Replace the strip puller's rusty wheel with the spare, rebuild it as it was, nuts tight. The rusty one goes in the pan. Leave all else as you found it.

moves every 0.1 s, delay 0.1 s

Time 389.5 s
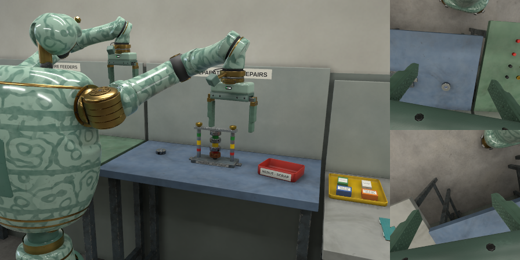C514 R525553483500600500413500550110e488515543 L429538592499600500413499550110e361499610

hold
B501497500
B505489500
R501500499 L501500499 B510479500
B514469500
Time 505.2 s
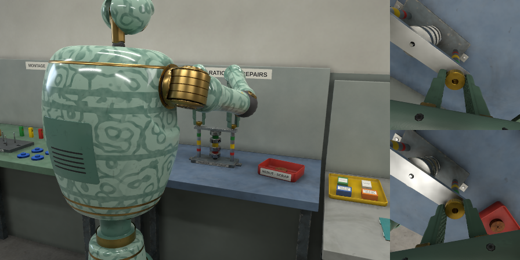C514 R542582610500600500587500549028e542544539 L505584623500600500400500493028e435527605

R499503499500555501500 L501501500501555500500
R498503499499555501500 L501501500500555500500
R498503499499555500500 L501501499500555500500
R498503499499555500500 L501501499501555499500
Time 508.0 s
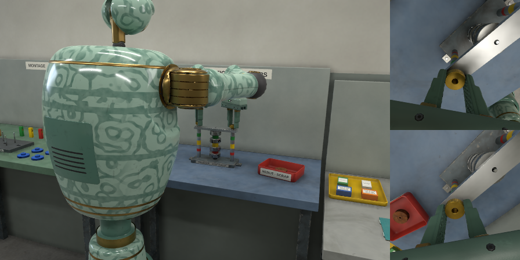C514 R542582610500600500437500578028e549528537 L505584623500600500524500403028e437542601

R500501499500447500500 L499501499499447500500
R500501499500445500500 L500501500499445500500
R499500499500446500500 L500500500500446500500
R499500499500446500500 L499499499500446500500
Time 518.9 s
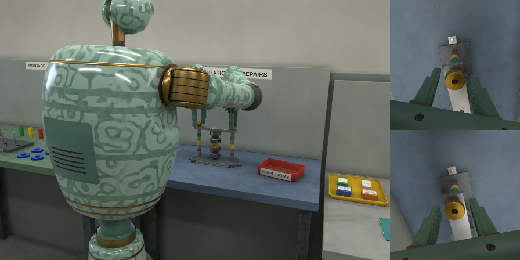C514 R541583610500600500466500406045e546539538 L505585623500600500570500571045e436537603

R499499499501446500500 L500499500499446500500
R499499500500446500500 L499499500499446500500
R499500500500446500500 L499500499499446500500
R500500500500446500500 L500500499499446500500
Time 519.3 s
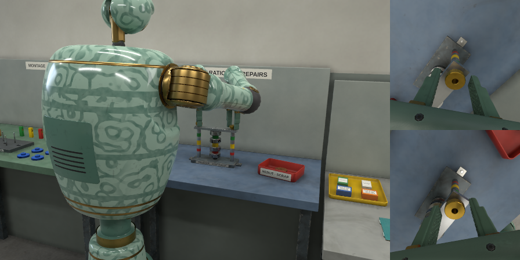C514 R541583610500600500556500417045e544541538 L505585623500600500484500599045e435533604

R500499500501445500500 L500499499499446500500
R500499499501445500500 L500499499500445499500
R500500499500446499500 L499499500500446500500
R499499500500446500500 L499499499499446500500
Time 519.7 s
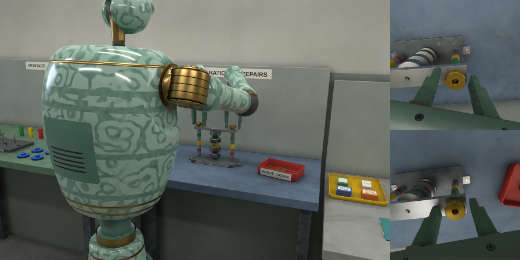C514 R541583610500600500599500485045e543544539 L505585623500600500416500554045e435531605

R500499500500453500460 L500499499499453499460
R500500499500492500460 L500500499500492500460
R499500499500533500467 L500499500501533500460
R499500499500552500500 L500500500501552500490
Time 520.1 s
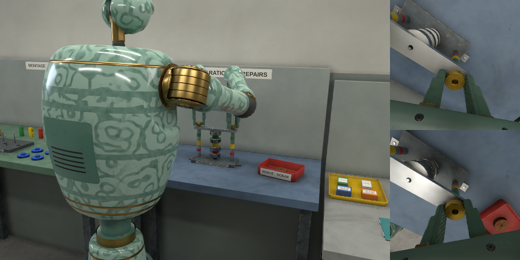C514 R541583610500600500593500538028e541545539 L505585623500600500400500504028e435529605

R499500499500555500500 L500500500501555500490
R499500499500556500500 L500500500501555500490
R499500499500556500500 L500500500501555500500
R499500499500555500500 L500500500501555500500
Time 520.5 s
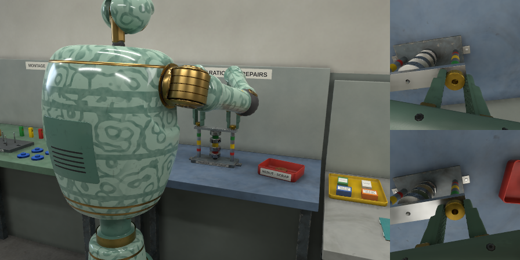C514 R542583610500600500592500460028e543543539 L505585623500600500433500575028e435532605

R499500499500556500500 L500500500501555500500
R499500499500556500500 L501500500501555500500
R499500499500556500500 L501500499502555500500
R499500499500556500500 L500500499502555499500e499504501
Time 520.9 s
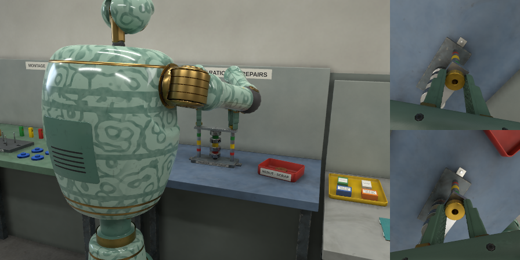C514 R542583610500600500532500405028e545541538 L505585623500600499511501599028e436535603

R499500499500555501500 L500500499501555499500
R499500499500554501500 L500500499501554499500
R499500499499554500500 L500500499501554499500
R499500499499555500500 L500500499501555500500
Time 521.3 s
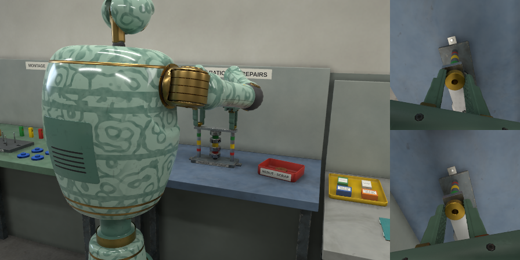C514 R542583610500600501451501413028e546538538 L505585623500600500581500559028e436537603

R499500499500555501500 L500499499501555499500
R499500499500555501500 L500499499501555499500
R499500499500554500500 L500499499501555499500
R499500499500554500500 L500499499501555500500
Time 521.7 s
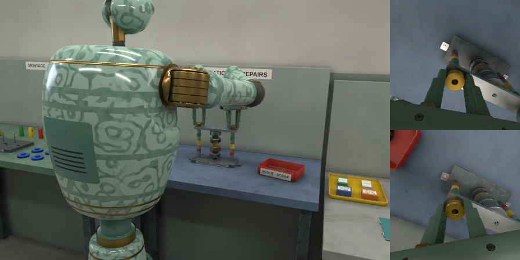C514 R542583610500600500405500469028e548535537 L505585623500600500599500490028e437539602

R499500499500555501500 L499499499501555500500
R499500499500555501500 L499499499501555500500
R499501499500551501500 L499499499501551500500
R499500499500531501500 L499499500501531500500
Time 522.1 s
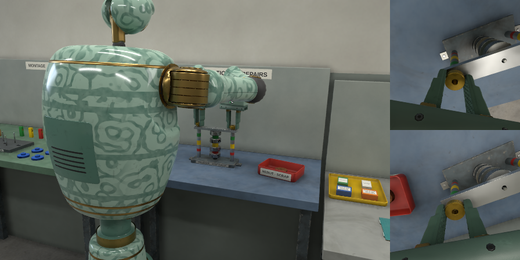C514 R542583610500600500419500558028e548531537 L505585623500600500550500413028e437542601

R499500499500510500500 L499499500500510500500
hold
hold
R499500499500477500517 L499499500500477500517
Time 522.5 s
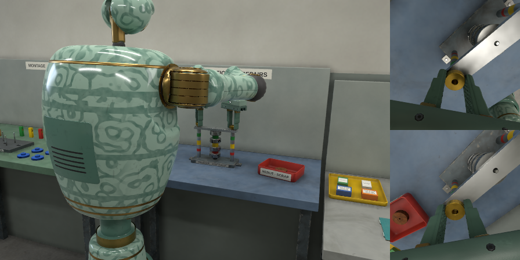C514 R542583610500600500438500578028e548530537 L505585623500600500524500403028e437542600

R499500499500453500500 L499499500500454500500
R499500499500445500500 L499499500499446500500
R500500500500445500500 L500499499499446500500
R500499500500446500500 L500500499499446500500
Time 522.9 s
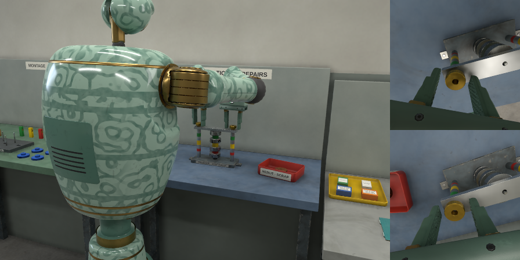C514 R541584610500600500406500534045e548533537 L505585623500600500572500430045e437541601

R500499499500446500500 L500500499499445500500
R499499500500445500500 L499499499499445500500
R499500500500445500500 L499499499500446500500
R500499500501446500500 L500500500500446500500
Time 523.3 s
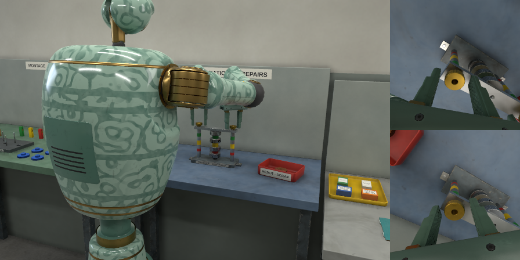C514 R541584610500600500412500453045e547536538 L505585623501600500600499507045e436539602

R500499499501446500500 L500500500499446500500e499491503
R500500499500445499500 L500499499499445500500
R500499500500446499500 L499499499499445500500
R500500500500446500500 L499499499499446500500
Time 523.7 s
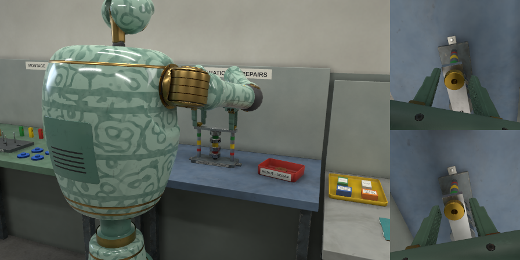C514 R541584610500600500476500403045e546539538 L505585623500600500562500578045e436536603

R499500500500445500500 L500499500499446500500
R499499500501445500500 L500500499499445500500
R500499499501446500500 L499499499499445500500
R500499499500446500500 L499499499499446500500
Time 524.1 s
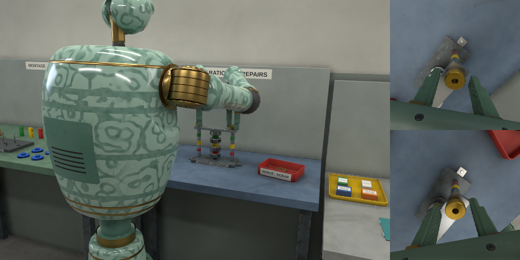C514 R541584610500600500556500417045e544542538 L505585623500600500483500599045e435534604

R500499500500446500500 L500500500500446500500
R499500500500446500500 L500499500500446500500
R499500500500445500500 L500499499499446499500
R500499500501445500500 L499499499499445499500
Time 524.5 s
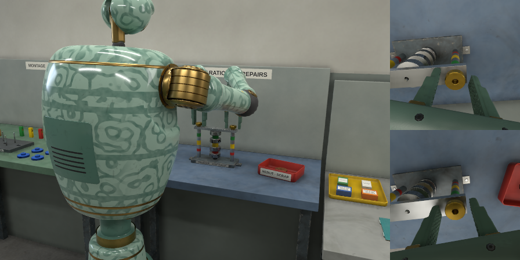C514 R541583610500600500597500475045e542544539 L505585623500600500422500563045e435531604

R500499499501453500460 L499499499499453500460
R500500499500492500460 L500500499500492500460
R500500500500533500466 L501500499501533500469
R499500500500552500500 L500500500501552500500
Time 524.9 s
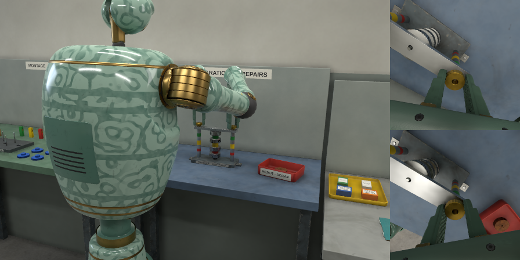C514 R541583610500600500592500538028e542546539 L505585623500600500400500504028e435529605

R499500500500555500500 L500500500500555500500
R499500500500555500500 L500500500501556500500
R499500500500554500500 L500500500501555500500
R499500500500554500500 L500500500501555500500
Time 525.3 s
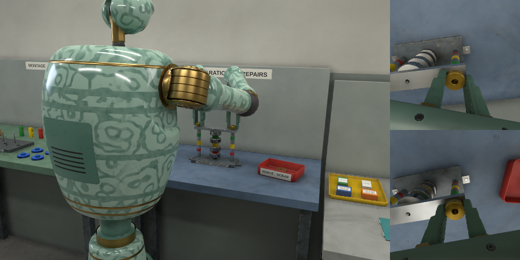C514 R541583610500600500591500459028e543543539 L505585623500600500433500575028e435532604

R499500499500555500500 L500500500501555500500
R499500499500555500500 L501500500501555500500e501503498
R499500499500555500500 L500500500501555500500
R499500499500554501500 L500500500502554499500
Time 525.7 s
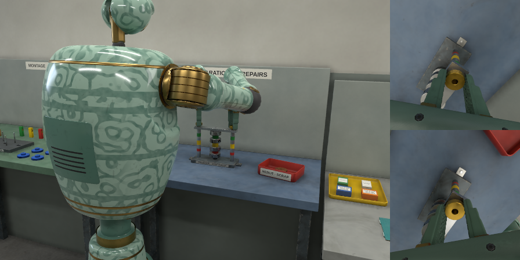C514 R541584610500600501531500405028e545541538 L505585623500600499511501599028e436535604

R499500499500554501500 L500500500502554499500
R499500499499555500500 L500500500502554499500
R499500499499555500500 L500499499502555500500
R499500499500554501500 L500499499501555500500
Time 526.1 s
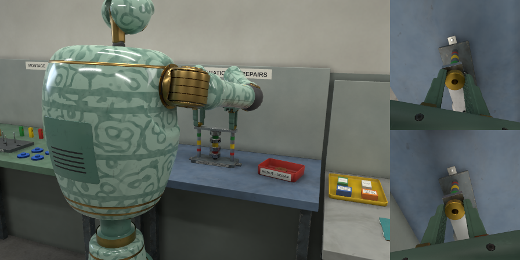C514 R542584610500600500450501413028e546538538 L505585623500600499581501559028e436537603

R499500499500554501500 L500499499501554499500
R499500499500555501500 L500499499501554499500
R499500499500555501500 L500499499501555499500
R499500499500554501500 L500499499501555499500
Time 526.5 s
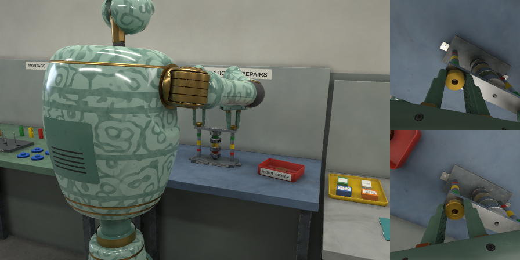C514 R542584610500600501405501468028e547535537 L505585623499600500599500490028e437540602

R499500499500554501500 L500499500501555499500
R499500499500555501500 L500499500501555500500
R499500499500551501500 L500499500501550500500
R499500499500531501500 L500499500501531500500
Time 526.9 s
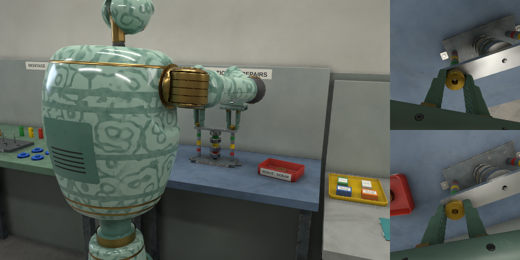C514 R542584610501600500419500558028e548532537 L505585623500600500550500413028e438542601

R499500499500511501500
hold
hold
R499500499500476501517 L499499500500477500517
